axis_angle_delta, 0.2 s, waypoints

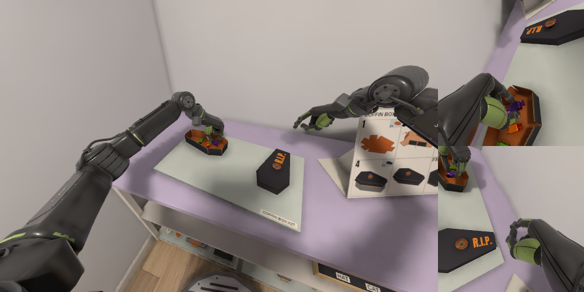R 541 -242 182, 0 0 -100, 91 42 0, 0, tips 33 78 95, 29 110 121, 5 41 64, -10 38 59, -22 37 54. L 607 96 70, 1 -2 -100, -47 88 -2, 7, tips 15 -30 125, 16 -59 126, 7 -45 65, -10 -42 58, -22 -41 52. Base. Head 8 41. Camera 106 11 484, 74 10 -66, 14 -99 0

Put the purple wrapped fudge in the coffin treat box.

right position: 0.0 0.0 0.0; rotation: -0.64 0.26 0.72 0.4; thumb: 0.0 0.0 0.0; index: 0.0 0.0 0.0; middle: 0.0 -0.1 0.1; ring: 0.0 -0.1 0.1; little: 0.0 0.0 0.0
left position: 0.1 0.2 -3.5; rotation: 0.02 0.53 -0.85 0.9; gripper: 0.0; thumb: 0.1 -0.9 -0.2; index: 0.1 0.7 -0.3; middle: 0.0 0.0 0.0; ring: 0.0 0.0 0.0; little: 0.1 0.0 0.0
base: 0.0 -0.1 0.0
